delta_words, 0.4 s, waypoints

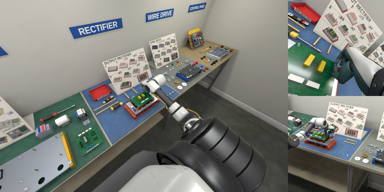R 12 615 599, -4 100 7, -58 -8 81, 1, tips 17 34 106, 19 57 107, 7 43 72, -10 40 65, -21 39 58. Base. Head -39 48. Camera 698, 0 75 67, 100 0 0

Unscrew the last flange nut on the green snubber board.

R left 2 down 1 near 1 ccw 37 close 1t500506498i501492496m500500496r500501496l500501497 B500500500
